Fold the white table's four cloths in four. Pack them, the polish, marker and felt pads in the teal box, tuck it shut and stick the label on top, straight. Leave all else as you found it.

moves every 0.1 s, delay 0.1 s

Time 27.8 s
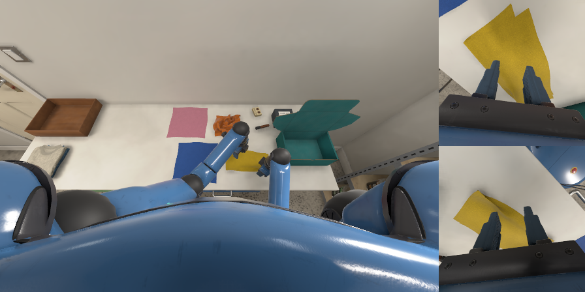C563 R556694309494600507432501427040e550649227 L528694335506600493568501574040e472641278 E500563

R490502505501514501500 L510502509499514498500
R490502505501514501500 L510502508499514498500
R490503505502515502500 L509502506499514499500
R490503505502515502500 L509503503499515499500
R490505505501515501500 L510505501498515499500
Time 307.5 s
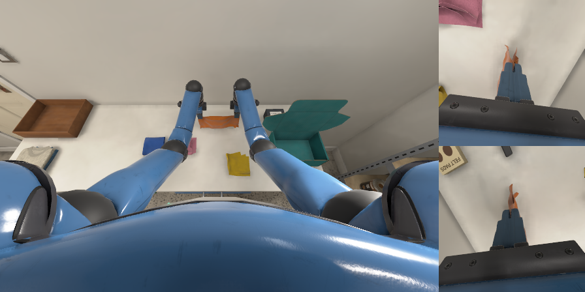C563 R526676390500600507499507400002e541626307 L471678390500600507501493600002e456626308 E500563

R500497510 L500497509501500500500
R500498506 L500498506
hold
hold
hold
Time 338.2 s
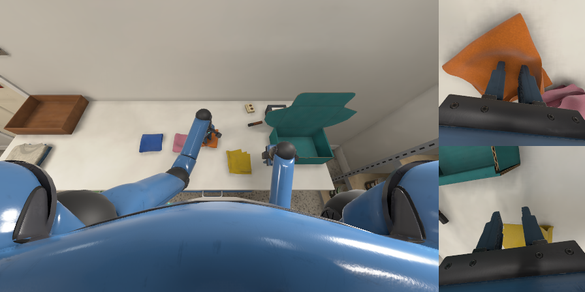C563 R562682324500596527500527404034e551650232 L481699361500600500428500430025e457642285 E500563

L497500497500500500508
L496500496
L496500496500500500508
L497500497
L497500497500500500508
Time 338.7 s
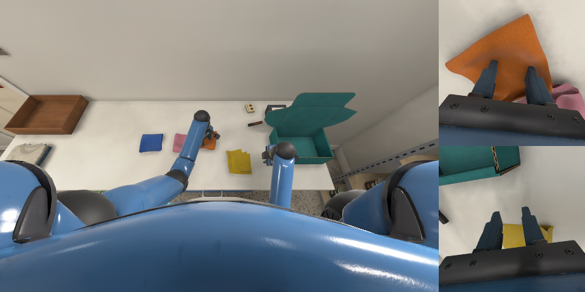C563 R562682324500596527500527404034e551650232 L479699359500600500428500430048e456643283 E500563

L497500497
L497501497500500500508
L497501497
L497500496500500500509
L496500496
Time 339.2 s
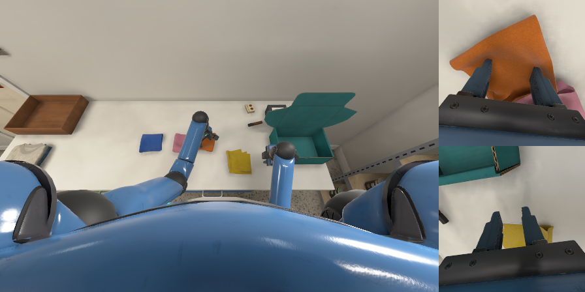C563 R562682324500596527500527404034e551650232 L477699358500600500428500430064e455644281 E500563

L496499497
L498494498
L500488499
L500485500
L500484499500501500489
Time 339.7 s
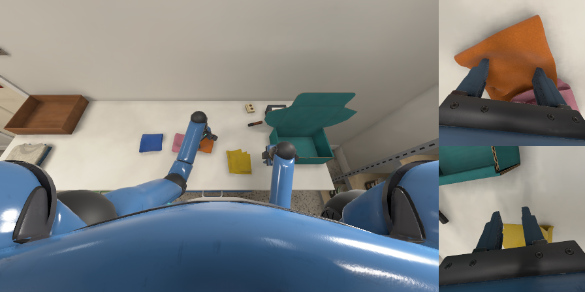C563 R562682324500596527500527404034e551650232 L476697356500600500428500430073e454644279 E500563

L503481496500507500500
L507478492500514500478
L509478490500517500500
L508479490499516500500
L505487494499509500500
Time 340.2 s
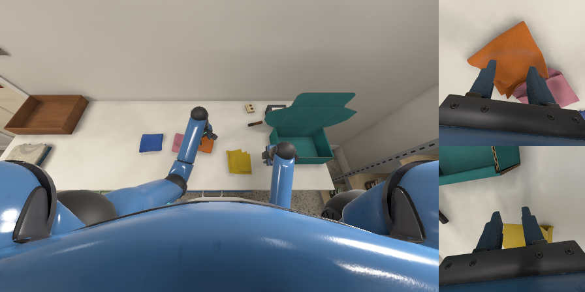C563 R562682324500596527500527404034e551650232 L478686353500600500417500444051e455645279 E500563

hold
hold
L499500501500500500500
hold
R500500500500501501500 L499500498500501500500
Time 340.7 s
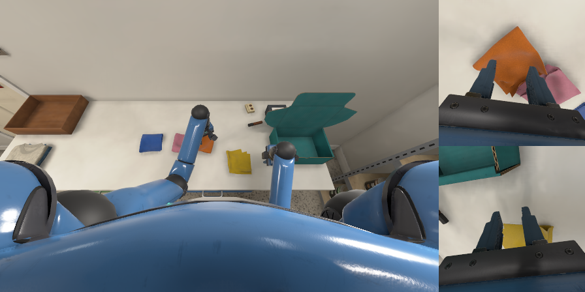C563 R562682324500596527500527404034e551650232 L479683352500600499413500451051e455645279 E500563

R496500501499507502500 L495499492502505501500
R493500503498514503503 L489498485503509501500
R491500504497517503500 L487497482504511501500
R490500503497517503500 L486497482504511501500
R490500503497516503500 L486498483503511501500
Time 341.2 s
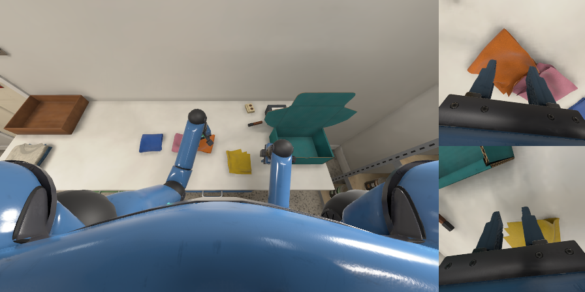C563 R559683325501597524482524405034e552651235 L476682346499600504408501461051e453647272 E500563

R491501504497516504500 L487498484503511501500
R491501504497517504500 L487498485503511501500
R491501503497517504500 L487498485504511501500
R491501503497516503500 L487498486504511501500
R490501503497516503504 L487498487503511501500
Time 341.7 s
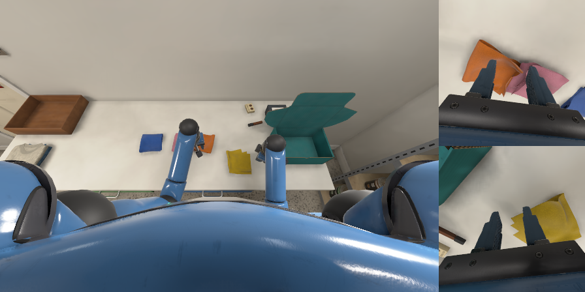C563 R554683327501598518451517415037e552651240 L468681338499599511402501482051e448650259 E500563

R490501504497516504500 L487499488503511501500
R490501504497516504500 L487499489504511502500
R491501504497517503500 L487499490503510502500
R491501504497517501500 L487498490502508502500
R491501504497517501500 L487498491502507502500
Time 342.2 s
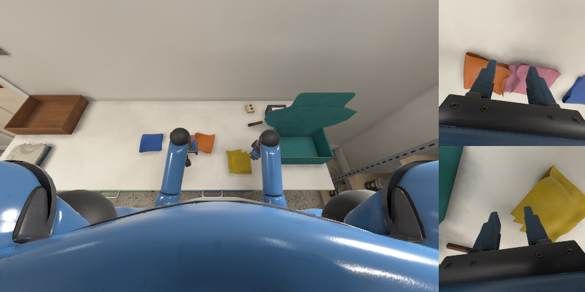C563 R549684329500599513426508434041e553651246 L461680331500598518400499503051e445651248 E500563

R491502504497517501500 L487499491502507501503
R491503504498516501500 L487499491502507501500
R491503504498516501500 L487499491502507502500
R490502504497517502500 L487499492503507502500
R490503504497517502500 L487499493503508502500
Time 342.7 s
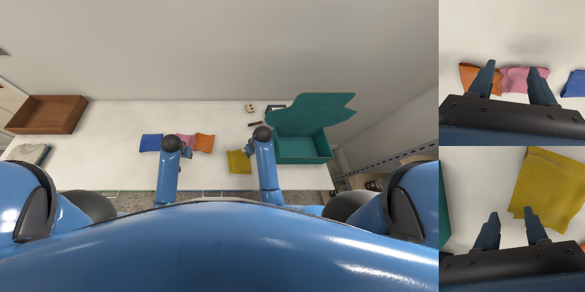C563 R544685331502600507408505460041e552651251 L453679326500598522401496517054e444651240 E500563

R491504504497517501500 L487499493502508502500
R491504504497517501500 L487499494502507502500
R490504504497517501500 L487499495502507502500
R491503504497515501500 L488499496502507502503
R495502502498509501500 L493499497
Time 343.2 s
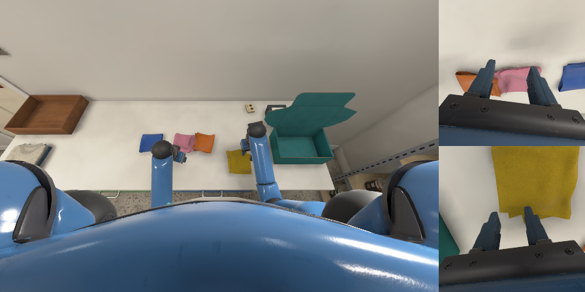C563 R538687334501600501400501492041e551650257 L446679323500597526405492531054e445650233 E500563

hold
L500500500
hold
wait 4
L499500500
hold
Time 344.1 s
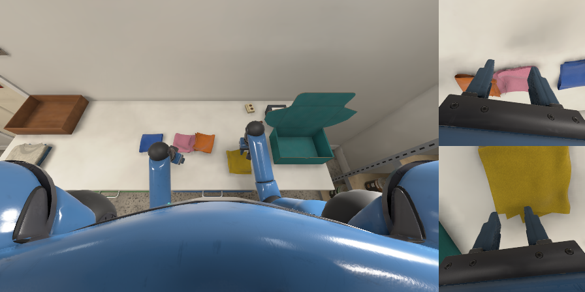C563 R537688334500600499400500500041e550650259 L444679322500596527406490534057e445650231 E500563

hold
hold
R499507499
R498514499
R498516499
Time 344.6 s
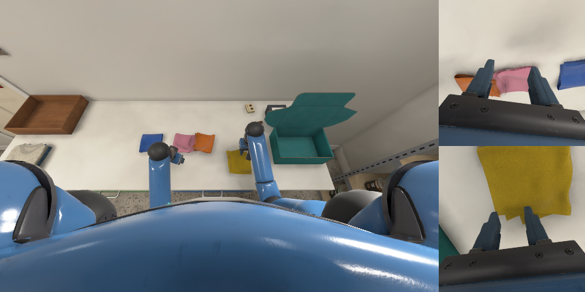C563 R537690334500600499400500500041e550650258 L444679322500596527406490534057e445650231 E500563

R499514499
R499512499
R499510499
R500507499
R500506500
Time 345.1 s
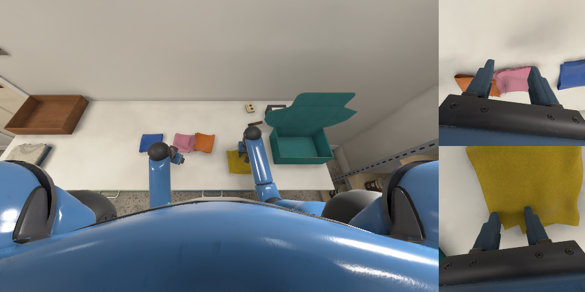C563 R536697334500600499400500500041e551650256 L444679322500596527406490534057e445650231 E500563

R500505500
R500504500
R500503500
R500502500
hold
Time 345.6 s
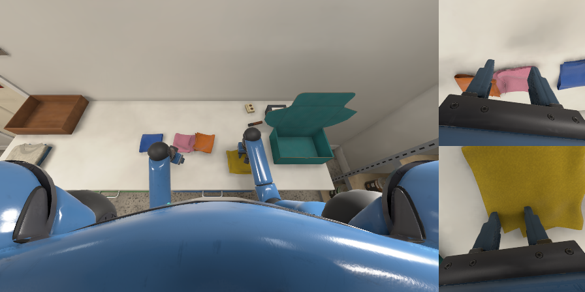C563 R536699334500600499400500500041e551651256 L444679322500596527406490534057e445650232 E500563

hold
R500502500500500500495
hold
hold
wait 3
R501502500500500500496
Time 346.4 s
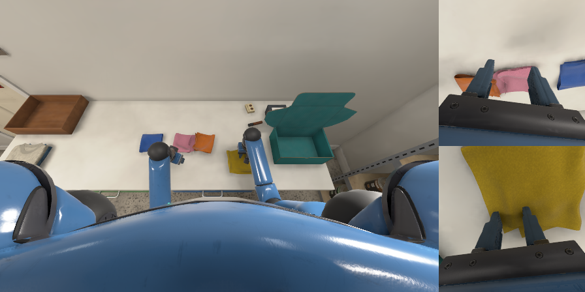C563 R536699334500600500400500500036e551651256 L444679322500596527406490534057e445650232 E500563

hold
hold
R500502500500501500495
hold
hold
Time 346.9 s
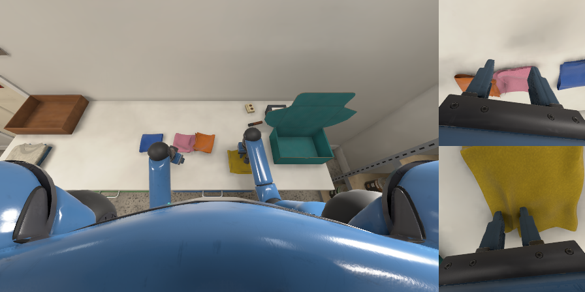C563 R536699334499600500400499501028e551651256 L444679322500596527406490534057e445650232 E500563

R501502500500499499496
hold
R500503499500500500500
R500503499500500500495
hold
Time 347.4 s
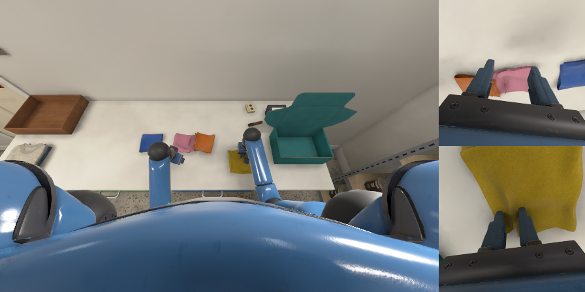C563 R536699334500600500400500500024e551651256 L444679322500596527406490534057e445650232 E500563

R501502500499500500496
hold
hold
R501502500500500500495
hold
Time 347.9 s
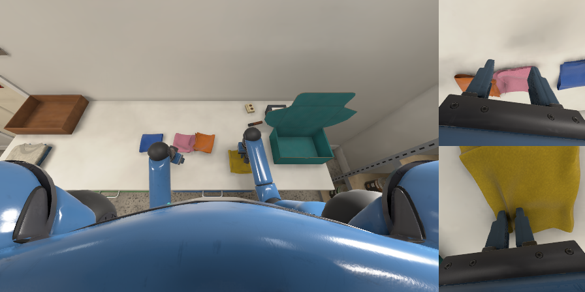C563 R536699334500600499400500500016e551651256 L444679322500596527406490534057e445650232 E500563

hold
R501503499500500499497
hold
R500502499500500500500
R500503499500500500497
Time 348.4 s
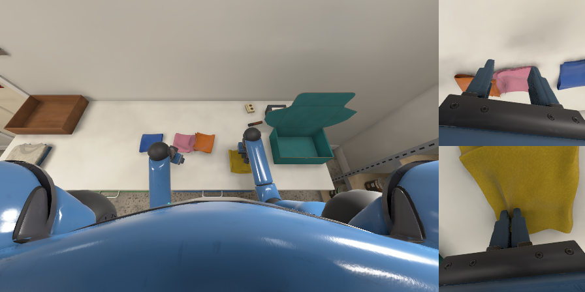C563 R536699334500600500400500500008e551651256 L444679322500596527406490534057e445650232 E500563

hold
hold
hold
hold
R500503500499500500490
hold
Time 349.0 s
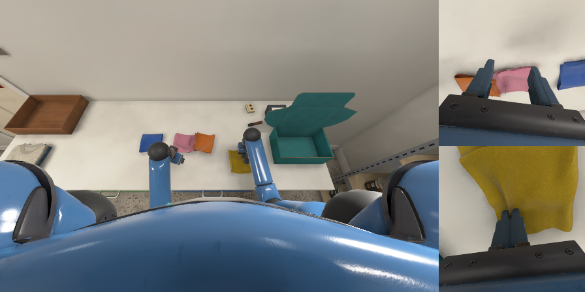C563 R536699334500600500400500500004e551651256 L444679322500596527406490534057e445650232 E500563

hold
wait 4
R500496499
R500490499
R499487500
R499486500501501500500
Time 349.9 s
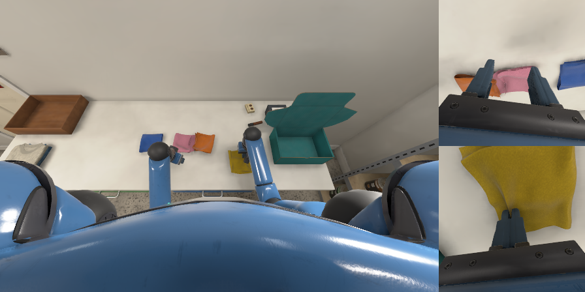C563 R536697334500600499400500500004e551651256 L444679322500596527406490534057e445650231 E500563

R499486501502503500500
R498487500503506501500
R497486501504508501500
R496487501505508500500
R495487501505507500500
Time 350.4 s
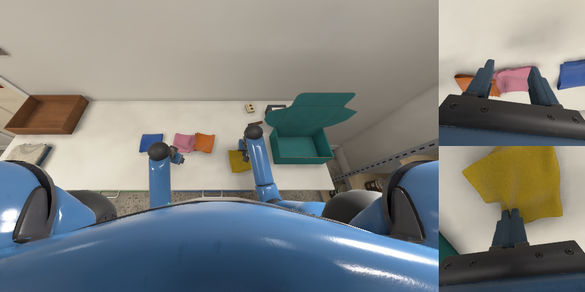C563 R535690334499600504400499509004e551651256 L444679322500596527406490534057e445650232 E500563

R495488500504507501500
R497493500
R499498500
hold
hold
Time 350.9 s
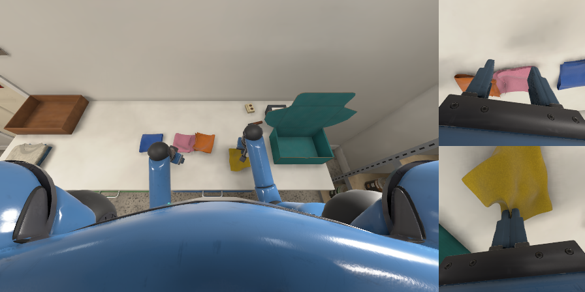C563 R533685334499600510402498518004e551651254 L444679322500596527406490534057e445650232 E500563

R494496499501500497500
R487493498501500495500
R484492497501499495500
R485493497501499496500
R486495497501499496500
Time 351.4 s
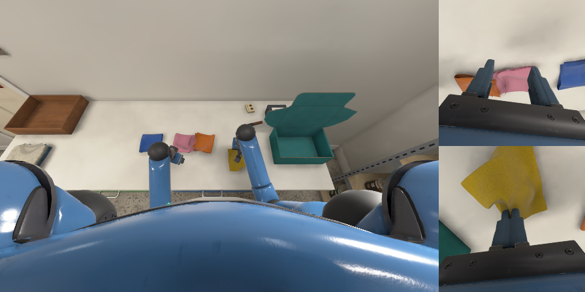C563 R528682333506599511401504517004e549651255 L444679322500596527406490534057e445650232 E500563

R486496497500499496500
R485497496500499496500
R485498496501499495500
R485499496501499495500
R485499496501499496500
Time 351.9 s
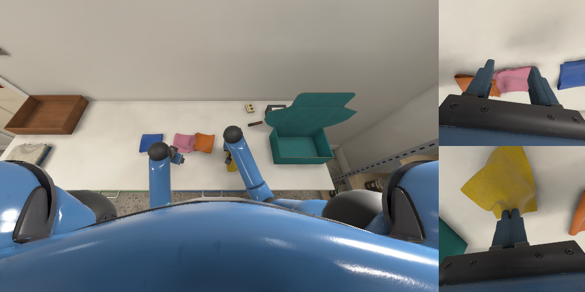C563 R520681331514598513402512515004e547650257 L444679322500596527406490534057e445650231 E500563

R486500496500499496500
R486503495499499496500
R485505495498499496500
R485506495498499497500
R485508495499499497500
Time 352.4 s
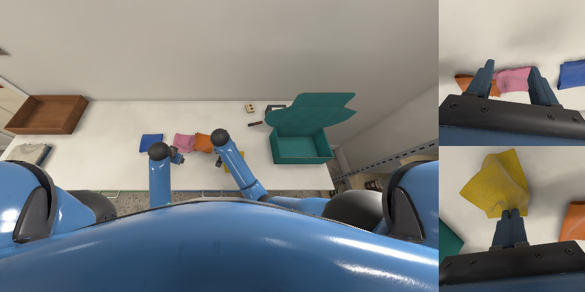C563 R511682329522597512403520513004e543650259 L444679322500596527406490534057e445650231 E500563

R485509494499499496500
R485510494499498496500
R485510495499499496500
R486510494499499497500
R487510494499499497500
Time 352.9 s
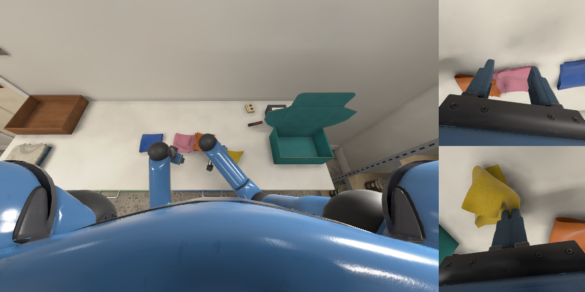C563 R503687326529595511404528510004e539649261 L444679322500596527406490534057e445650232 E500563

R487509495498500497500
R488509495498500498500
R488509495498500498500
R489508495498501498500
R494505497
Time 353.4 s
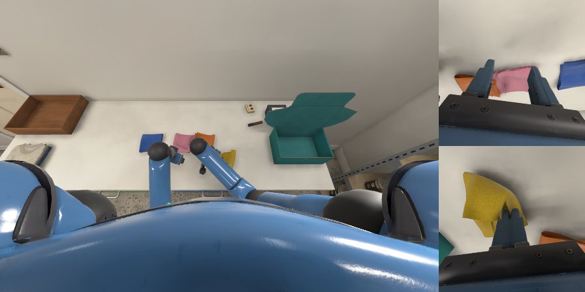C563 R496693323533594508406533509004e534647263 L444679322500596527406490534057e445650231 E500563

hold
hold
hold
hold
R499499500500500500514
R498499500500500500531
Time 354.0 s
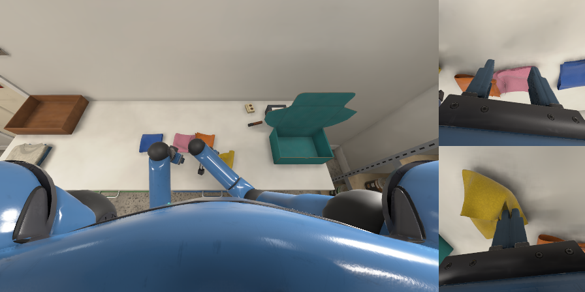C563 R495694323534594507406533509004e533647264 L444679322500596527406490534057e445650231 E500563

R498498500
R498496500
R497492500502499502500
R496488501503499505513
R496484501504499506500
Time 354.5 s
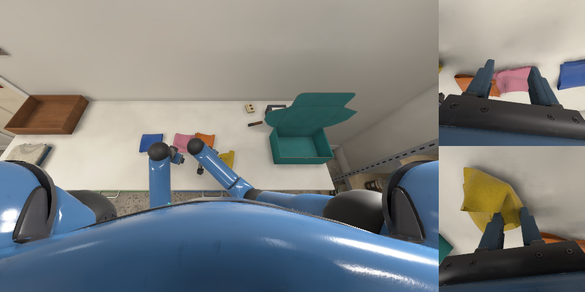C563 R494692323532594508406532509035e533647264 L444679322500596527406490534057e445650231 E500563

R496481501504499506500
R496483501504499506500
R498487503504499506500
R504491505503498506500
R511495506501497506500
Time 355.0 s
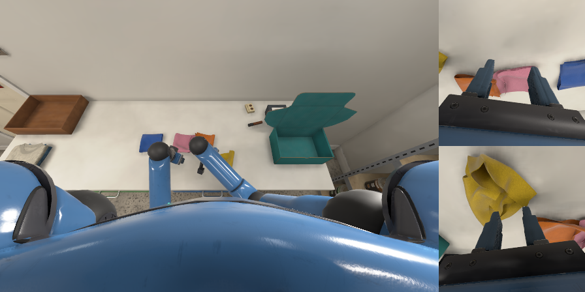C563 R492683324521596516402520509036e536648262 L444679322500596527406490534057e445650232 E500563

R521498510500497506500
R529499514499498506503
R535499517499498506500
R537499518500497506500
R534499517500497506500
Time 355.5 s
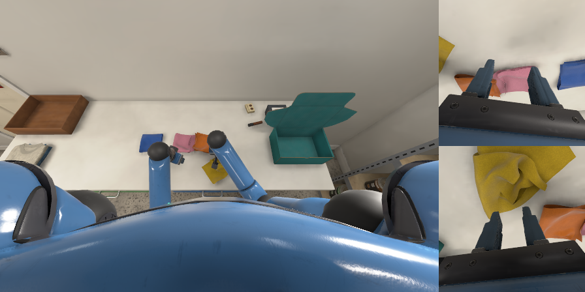C563 R505681330508598517400508504039e543650259 L444679322500596527406490534057e445650231 E500563

R530499515500498506500
R526502513497499504500
R523504512494499501500
R521508511493499500500
R519511509493500501500 L500500500
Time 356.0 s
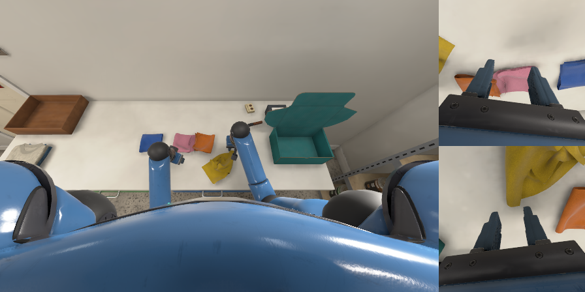C563 R521682338499599512400499500039e547650260 L444679322500596527406490534057e445650232 E500563

R517513509493500501500
R515513508493500500500
R509508505
R503502501499500500500
hold
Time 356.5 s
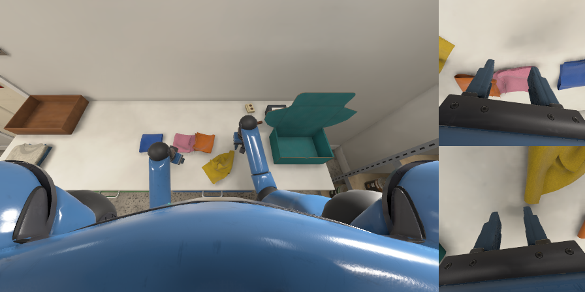C563 R529689342498600500400498500039e548648267 L444679322500596527406490534057e445650231 E500563

hold
R497500500 L507500499498494499497
R496501500 L514501499497487498495
R496500500 L517502499496484498500
R495500499 L518502498496484498500
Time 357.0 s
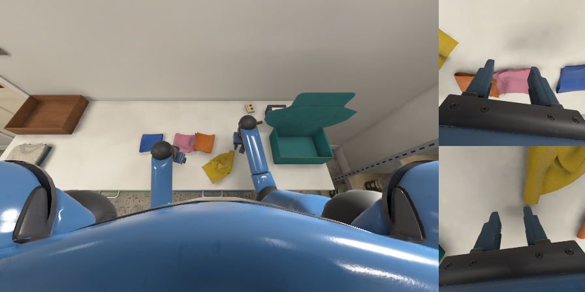C563 R529689343498600500400498500039e548648267 L447679322499597525403492525057e444650233 E500563

R495500499 L518503497496484498500
R495501499500500501503 L517504497495485497497
R494501499 L517504498495485497500
R494501499 L518505498496484498500
R495501499 L519506498496484498500
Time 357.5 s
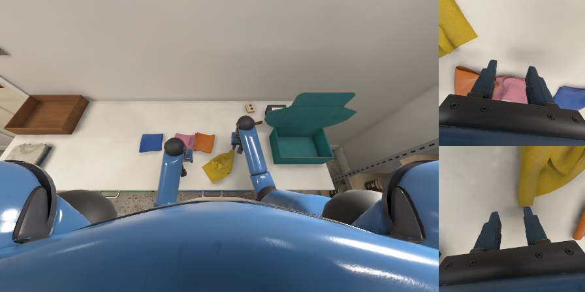C563 R526689342497600500400497500039e547648267 L457681321496599515400497495049e443651238 E500563

R495501499 L518507498496484497496
R494502498 L518507498496485497500
R494502498 L519508498496485498497
R494503499 L520511498496484497500
R494505499 L520515498497484496500
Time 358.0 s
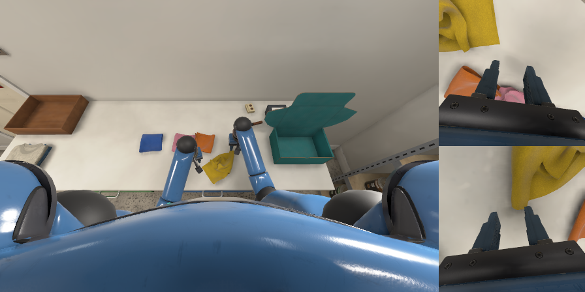C563 R523690341497600500400497500042e546648267 L467685319497600507406499465042e444651244 E500563

R493507498 L520520498497484495500
R493508498 L519522499497485495500
R496505499 L511514499499491497500
L503504500500497499497
R500500499
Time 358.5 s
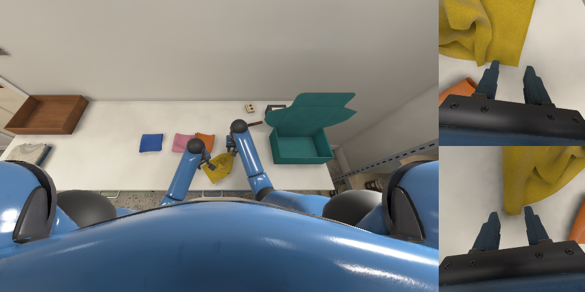C563 R519693341497600500400497500042e546649266 L477694319502600501419503442042e445651246 E500563

L500499500
R500500500
hold
hold
hold
R499503500500500500503 L499504500
